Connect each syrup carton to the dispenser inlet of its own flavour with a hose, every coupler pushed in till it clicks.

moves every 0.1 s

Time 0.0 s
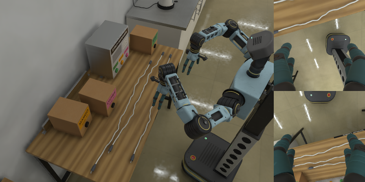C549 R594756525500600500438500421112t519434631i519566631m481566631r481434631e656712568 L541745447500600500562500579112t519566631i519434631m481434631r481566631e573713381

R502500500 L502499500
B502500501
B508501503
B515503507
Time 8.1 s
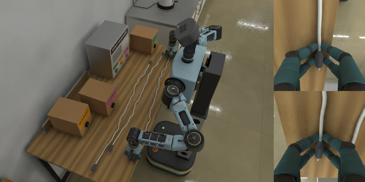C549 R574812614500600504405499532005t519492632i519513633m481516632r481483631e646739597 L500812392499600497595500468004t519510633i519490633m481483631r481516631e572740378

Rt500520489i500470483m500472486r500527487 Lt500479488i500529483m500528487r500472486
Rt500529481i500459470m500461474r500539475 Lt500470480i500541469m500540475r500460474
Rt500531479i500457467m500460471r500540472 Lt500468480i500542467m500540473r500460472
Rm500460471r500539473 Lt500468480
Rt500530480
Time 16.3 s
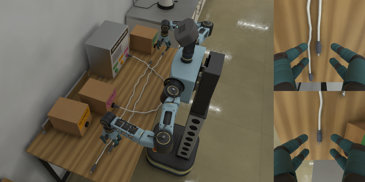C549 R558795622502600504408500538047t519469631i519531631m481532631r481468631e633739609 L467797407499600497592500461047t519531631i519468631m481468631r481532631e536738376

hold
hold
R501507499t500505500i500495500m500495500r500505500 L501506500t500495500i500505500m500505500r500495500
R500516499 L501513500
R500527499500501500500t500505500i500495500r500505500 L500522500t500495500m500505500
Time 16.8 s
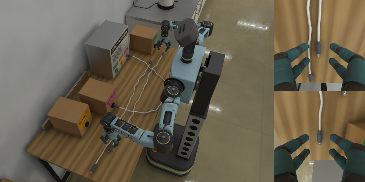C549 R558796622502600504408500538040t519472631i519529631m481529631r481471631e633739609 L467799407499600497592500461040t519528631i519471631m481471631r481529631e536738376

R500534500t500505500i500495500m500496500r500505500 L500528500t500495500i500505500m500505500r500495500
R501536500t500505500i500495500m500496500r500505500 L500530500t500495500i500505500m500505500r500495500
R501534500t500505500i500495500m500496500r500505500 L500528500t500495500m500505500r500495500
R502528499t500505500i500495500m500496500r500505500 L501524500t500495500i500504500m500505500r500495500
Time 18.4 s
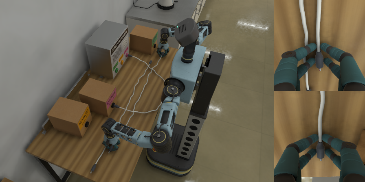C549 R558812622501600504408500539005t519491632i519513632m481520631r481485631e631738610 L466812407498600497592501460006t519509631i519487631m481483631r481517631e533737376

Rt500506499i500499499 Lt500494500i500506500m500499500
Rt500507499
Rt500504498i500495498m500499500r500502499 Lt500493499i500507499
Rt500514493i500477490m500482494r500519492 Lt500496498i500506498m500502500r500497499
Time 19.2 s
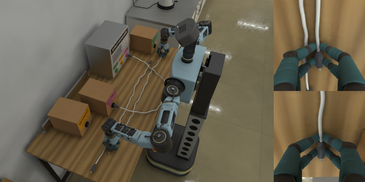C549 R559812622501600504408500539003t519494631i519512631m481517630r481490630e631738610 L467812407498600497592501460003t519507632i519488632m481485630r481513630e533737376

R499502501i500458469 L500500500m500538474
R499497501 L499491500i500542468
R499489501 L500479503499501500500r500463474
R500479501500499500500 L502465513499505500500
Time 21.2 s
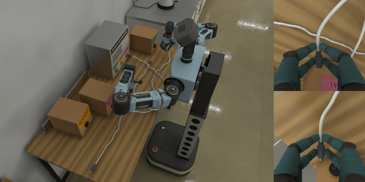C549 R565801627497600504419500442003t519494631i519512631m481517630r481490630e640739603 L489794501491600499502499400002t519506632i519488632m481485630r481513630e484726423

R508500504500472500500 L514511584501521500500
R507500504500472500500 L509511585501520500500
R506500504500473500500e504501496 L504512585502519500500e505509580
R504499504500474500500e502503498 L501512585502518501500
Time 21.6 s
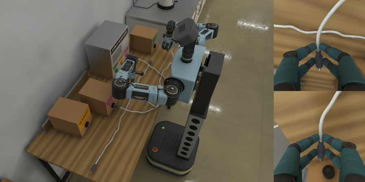C549 R567801629496600502440500420003t519494631i519512631m481517630r481490630e641739602 L491798528491600501481499402002t519506632i519488632m481485630r481513630e482728450

R501500505501475500500 L497512583502516501500
R494502507501479500500 L491511577502514501500
R488503508500483500500 L485511566502511501500
R485503507500489500500 L479509547502508501500
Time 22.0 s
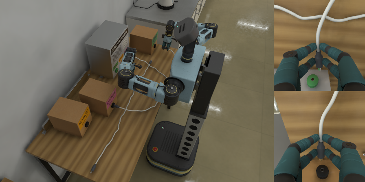C549 R565802632495600502460500408003t519494631i519512631m481517630r481490630e640739603 L488802552491600502466499406002t519506632i519488632m481485630r481513630e488733473

R486502505 L478507529
L483504514
hold
hold
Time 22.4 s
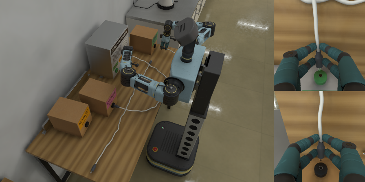C549 R562803633495600502463500407003t519494631i519512631m481517630r481490630e637738606 L483803557491600503463500407002t519506632i519488632m481486630r481513630e491735479

hold
hold
hold
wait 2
R500499498 L500499497
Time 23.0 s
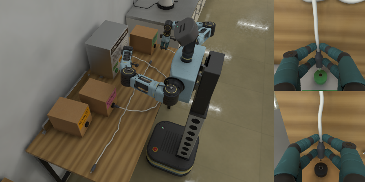C549 R562803633495600502463500407002t519494631i519512631m481517630r481490630e637738606 L483803557491599504464500407002t519506632i519488632m481486630r481513630e491735479

hold
hold
hold
hold
R495499502500500501500 L495500500500502500500
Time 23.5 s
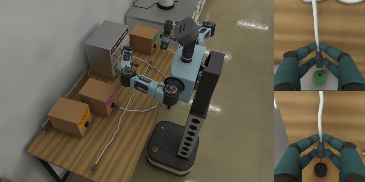C549 R562803633495600502463500407002t519494631i519512631m481517630r481490630e636738606 L483803557491599504464500407002t519506632i519488632m481486630r481513630e491735479

R489499504501500502500 L490500501500504500500
R484499507 L486500502
R482499507501500502500 L484500503500503500500
R483499507 L485499503
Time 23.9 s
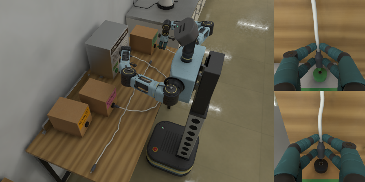C549 R558803635494600502463500407002t519494631i519512631m481517630r481490630e633738608 L479803558491600504460500408002t519506632i519488632m481486630r481513630e492736480

R484499506 L486499504
R485499505 L487499504
R485499505 L487499504
R484500506 L485500505
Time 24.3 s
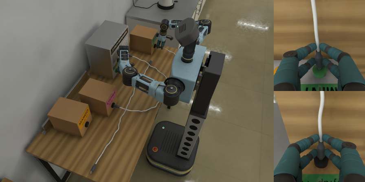C549 R554802636493600502463500407002t519494631i519512631m481518630r481490630e629737611 L475803559491600504460500409002t519506632i519488632m481486630r481513630e494737482

R484500506 L485501505
R486499505 L487500504
L488501504
hold
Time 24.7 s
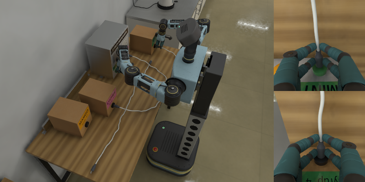C549 R552802637493600502463500407002t519494631i519512631m481518630r481490630e626736613 L474803559492600503459500409002t519506632i519488632m481486630r481514630e495738484

hold
hold
L486501504
L485501505
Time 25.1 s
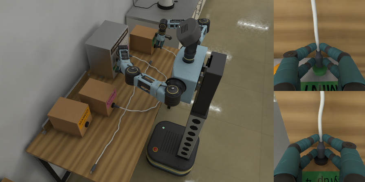C549 R552802637494600502463500407002t519494631i519512631m481518630r481490630e625736613 L474803559492600503460500409002t519506632i519488632m481486630r481513630e496738485

L485502505
hold
L488502504
hold
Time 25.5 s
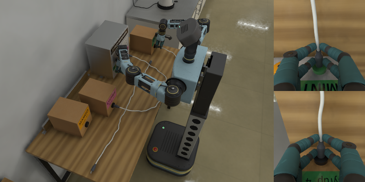C549 R552802637494600502463500407002t519494631i519512631m481518630r481490630e625736613 L473802560492600503459500409002t519506632i519488632m481486630r481513630e496738486

hold
R497500502t500524484i500462474m500465479r500532478 L496501502t500474483i500538473m500534478r500466478
R502499500t500506494i500481490m500482492r500514492 L503500499t500493494i500519489m500516492r500484492e492493491
R503499500t500484500i500508499m500505500r500489501 L505499499t500516499i500492498m500492500r500508500e493491492
R503498500t500476500i500519500m500513501r500479501e507505495 L504499498t500524500i500481500m500483501r500517501
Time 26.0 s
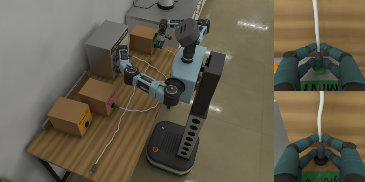C549 R552802637493600502463500407005t519491630i519512630m481518630r481488630e627737612 L474803560491600504460500408004t519509630i519489630m481485630r481515630e494737484

Rt500474501i500523501m500516501r500478501e505502497 Lt500526500i500477500m500481501r500519501
Rt500486500r500484500 L503498498t500515500i500483501m500486501
R504494497t500496500i500507500m500505500r500494500 L505488497t500504500i500493500m500494500r500506500
R503489497i500501500 L506478495i500499500m500499500r500501500
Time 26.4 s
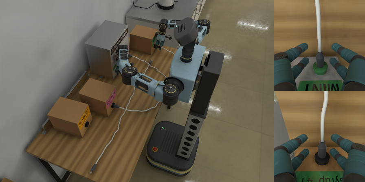C549 R552802638493600503463500407049t519468631i519533631m481532631r481468631e629738611 L474802560491600504460500409048t519533631i519468631m481468631r481532631e493736483

R503483497m500499500 L512465491
R504478497 L519456483500499500500m500501500r500499500e489473482
R509472495i500499500 L520461463500495500500
R512469493500501500500 L517472441500492499500
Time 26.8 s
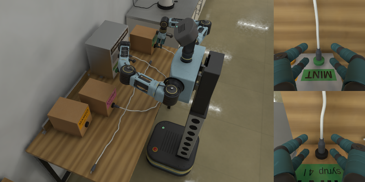C549 R554796637493600503463500407047t519469631i519532631m481531631r481469631e630739610 L479790556490599504461500408047t519531631i519468631m481468631r481532631e490729476

R512471487500505500500 L512484425500488499500
R508477481500510499500 L509491417500487498500
R501487477500516499500 L507495415499485498500e485491425
R495496475499520499500 L507496415499485498500
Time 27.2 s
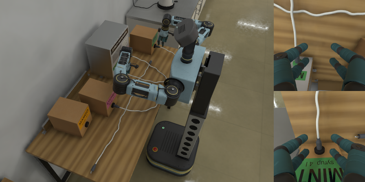C549 R557788632493600503455500411047t519469631i519532631m481531631r481469631e633739608 L482786532490599504473501404047t519531631i519468631m481469631r481531631e482725453

R491502475499522500500 L506497415499484498500
R490505475499523500500 L505498415499484499500
R489505475500523500500 L502498415499483499500
R488504474500523500500 L500499415499482498500e522503422
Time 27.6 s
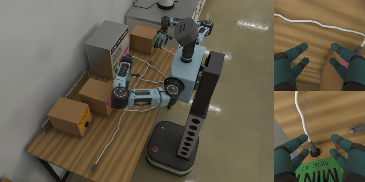C549 R553789625494600504434500425047t519469631i519532631m481531631r481469631e632737609 L483785505490599503490502401047t519531631i519468631m481469631r481531631e483724427

R487504475499523500500 L496500415499482498500e531504420
R486504476499523500500 L493502415499481498500
R486505477499523500500 L490503416499481498500
R485505478499523500500 L486504417499480499500
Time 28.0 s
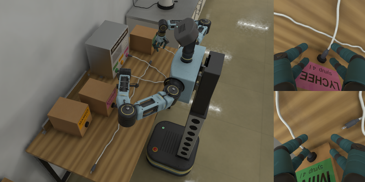C549 R549791617496600505417500444047t519469631i519532631m481531631r481469631e628736612 L481785479492600501510502401047t519531631i519468631m481469631r481531631e495727402

R484505479499523500500 L483506418499480499500
R484505479499523500500 L479507418499479499500
R484504480500523500500 L477508419499478499500
R484504480500523500500 L474508419499478499500
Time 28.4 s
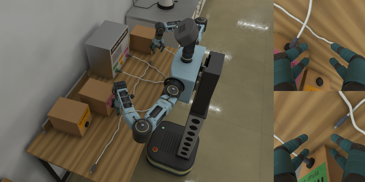C549 R544793611498600505406500466047t519469631i519532631m481531631r481469631e621735615 L475787453493600500532502405047t519531631i519468631m481469631r481531631e513732385

R484505481500523500500 L473509420499477499500
R484505481499523500500 L471509421499477499500
R484505481499523500500 L470510421499476499500
R484505481499523500500 L469511421499476499500e521506493
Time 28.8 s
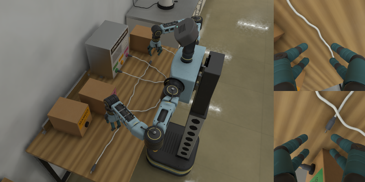C549 R539794604500600505400500491047t519469631i519532631m481531631r481469631e613734618 L466790429495600499554502416047t519531631i519468631m481469631r481531631e526734378

R484505481499523500500e474495507 L468511422499475499500e512506495
R485504481500523501500 L467511422499475500500
R485503482500522501500 L467510422499474500500
R487504484500520500500 L468511423499474500500
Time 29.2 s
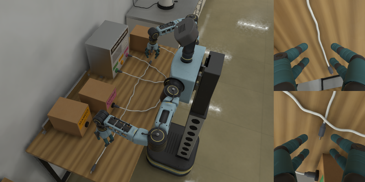C549 R533796598501600505401500517047t519469631i519532631m481531631r481469631e605732620 L456793405497600498575501434047t519531631i519468631m481469631r481531631e529736377

R489503486499517500500 L469510427499474500500
R491503489499514500500 L472509433499476500500
R494502491499511501500 L477507446499480500500
R496502494500508500500 L484505459499485500500
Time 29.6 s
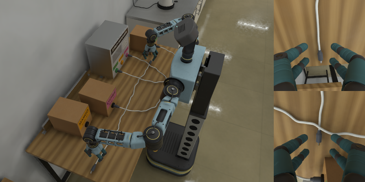C549 R530797594502600504406500533047t519469631i519532631m481531631r481469631e599732621 L446796383499600497590500455047t519531631i519468631m481469631r481531631e523735379

R498501496500505500500 L491503475
L496501487
hold
hold
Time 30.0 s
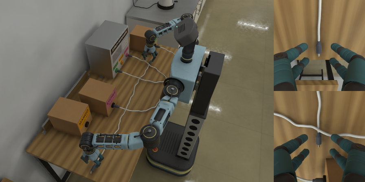C549 R529797593502600504407500538047t519469631i519532631m481531631r481469631e598732621 L444797377499600497593500462047t519531631i519468631m481469631r481531631e521734380

hold
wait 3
R502500502 L502499501
L502499502
hold
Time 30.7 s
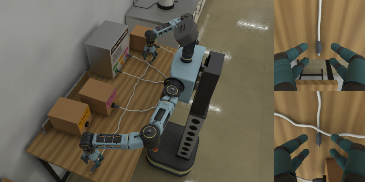C549 R529797594502600504407500537047t519469631i519532631m481531631r481469631e598732621 L444797377499600496593500462047t519531631i519468631m481469631r481531631e521734380

hold
hold
R505506507t500505500i500495500m500495500r500505500 L501503500t500495500i500505500m500505500r500495500
R508512514 L501507500
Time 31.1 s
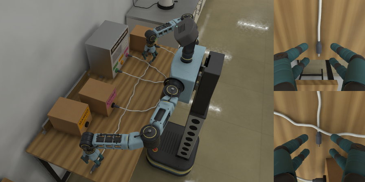C549 R530798595502600504407500537043t519471631i519530631m481530631r481470631e598732621 L444798377499600496593500462043t519529631i519470631m481470631r481530631e521734380

R513522522t500505500i500495500m500495500r500505500 L501512500t500495500i500505500m500505500r500495500
R515529526t500505500i500495500m500495500r500505500 L501516500t500495500i500505500m500505500r500495500
R512533521t500505500i500495500m500495500r500505500 L501519500500499500500t500495500i500505500m500505500r500495500
R508532513t500503499i500495499m500495499r500504499 L501521500t500497499i500504499m500505499r500496499
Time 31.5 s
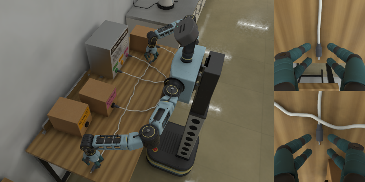C549 R533807602502600504407501537031t519477631i519524631m481524631r481476631e603734620 L444803377499600496593500463031t519523631i519476631m481476631r481524631e520734381

R502525501t500512496i500481494m500481494r500518494 L501521501t500488496i500518494m500519494r500482494
R498517492t500505499i500493498m500493498r500507498 L501519500t500495499i500507498m500507498r500493498
R495509485t500512497i500483494m500483494r500517495 L501517500t500489497i500517494m500517494r500483494
R494505482t500494502i500508503m500508503r500492503 L501516500t500506502i500493503m500492503r500508503
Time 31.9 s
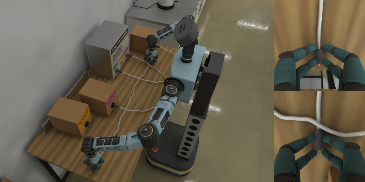C549 R532812599502600504407500537014t519484629i519514628m481511627r481489627e601735621 L444810377499600496593500463009t519514629i519489627m481490627r481511627e519735382

R493503481t500493502i500510503r500491503 L501514500r500509503
R494502482t500492503i500511504 L501511500i500489504m500487504
R496502487t500493502i500510502e488498501 L502509500m500490503
Lm500496501
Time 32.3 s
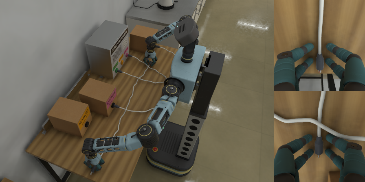C549 R531812594502600504407500537028t518478631i519522631m481521631r481478631e597735621 L444813377499600496593500463025t519522631i519480630m481477631r481522631e518735382

Ri500507501 Lm500499500
Rm500501500 Li500497501
Lm500501500
Lt500501501i500496501m500501500
R499504497t500504500i500497500m500495499r500504500 L500503498t500496501i500503501m500505500r500496500
R497506492t500505500i500496500m500495500 L499504495m500506500
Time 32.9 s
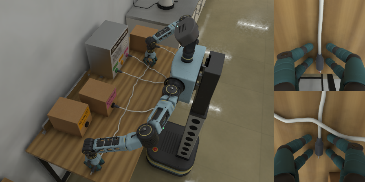C549 R530812594502600504407500537030t518477631i519523631m481521631r481478631e596734621 L444813377499600497593500463025t519521631i519480631m481478631r481522631e517735382

R496507489i500495500m500495500r500504500 L498505493t500496500i500504500r500496500
Rt501505500i500495500m500496500r500504500 L498506494t500494500i500505500m500506500r500496500
Rt501504500i500496500m500495500r500504500 Lt500494500i500505500m500506500r500496500
Rt501504500i500501500m500495500r500504500 Lm500506500r500496500
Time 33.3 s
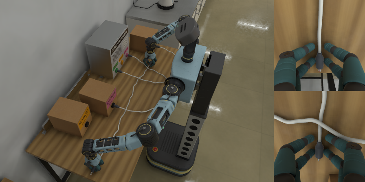C549 R530813592501600503407500537021t518483631i519520631m481516631r481483631e594735621 L444813376499600497593500463017t519516631i519483631m481484632r481517631e516735383

Rm500501500r500499500 Lt499495500i500505500m500500499r500501500
Rt500503501m500501500r500499500 Lt499494500i500505500m500500499
Rt500503501 Li500505500
Ri500502501 Lt500495500i500505500
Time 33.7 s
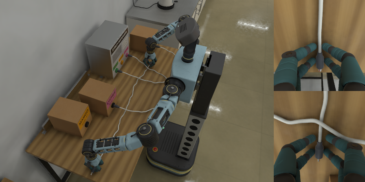C549 R530813591502600503407500537019t518485630i519521630m481517631r481482631e594735621 L444812376499600497593500463008t519512631i519487631m481484631r481519631e516735383

R497506499t501504501 Lt500494500i500505500r500499500
R497506499501501500500 Li500505500
Rt501504501 Lt500494500i500506500
Rt501505500 Lt500493499i500507499
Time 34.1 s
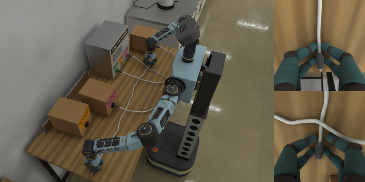C549 R530813591502600503407501537018t518488631i519522631m481517631r481482631e594735621 L444812376499600497593500463005t519510632i519488632m481484631r481518631e517735383

Rt501505500 Lt500492499i500508499
Rt501505500 Li500509499
Rt500505500 Lt500489495i500515493m500511496r500488496
R496505501t500505500 L497506499t500478487i500531481m500528486r500472486
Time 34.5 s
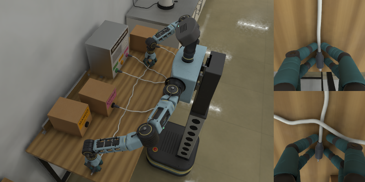C549 R530813591501600503407500537014t519491631i519522631m481517631r481482631e594735621 L444812376499600497593500463004t519509633i519489633m481485631r481517631e517735383

R496499502t500505500 L497501499t500468479i500542467m500539474r500460474
R497490503t500505498i500492498m500491497r500508497 L497492500t500467478i500543465m500539472r500460472
R499476505503500499500t500514492i500476490m500474488r500525489 L498478502499501501500i500543466r500460473
R502461505505500499500t500522485i500463479m500461476r500538477 L501466507499504501500
